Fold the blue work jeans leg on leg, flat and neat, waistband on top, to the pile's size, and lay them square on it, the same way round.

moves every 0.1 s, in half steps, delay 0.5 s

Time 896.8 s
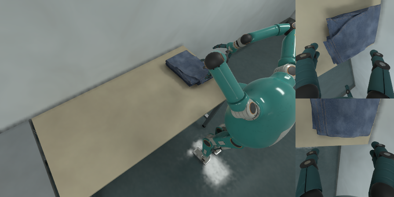C556 R660734522466588532436453561126t500425646i512574646m488574646e753666509 L619739483483588545470452582126t500575646i512426647m488426647e591648406

R483484518494506494500 L462476514491494497500
R483486518494508494500 L461478516491496497500
R484488517494508494500 L463480516491496497500
R484490515494506494500 L465482515492494496500
R485490513494506495500 L469486514493496498500
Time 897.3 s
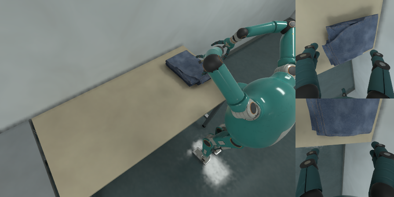C556 R655730526475593527438463569126t500425646i512574646m488574646e745664509 L608731486485593535463462585126t500575646i512426647m488426647e588650403

R488492510494506495500 L474488512493498498500
R490494509497504497500 L480490508495498497500
R492496509497502497500 L483494507497496499500
R494496506497502499500 L487494506498498501500
hold
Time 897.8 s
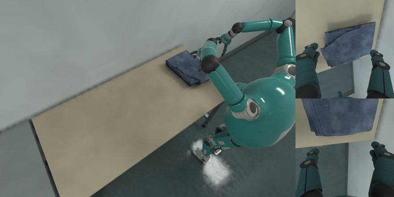C556 R651727530481595523441470575126t500425646i512574646m488574646e737664510 L600726489488595527458470586126t500575646i512426647m488426647e586653405

hold
L500500500
hold
hold
hold
